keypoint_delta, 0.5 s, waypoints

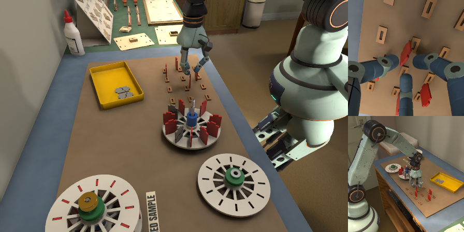R 55 400 699, 0 100 0, -100 0 4, 22, tips 0 -19 146, 16 9 147, -16 9 146. Base. Camera 487, 0 66 75, 100 0 0

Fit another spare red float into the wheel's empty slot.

R498523502505501499496501499t500500500i500500500m501500500 B500500500
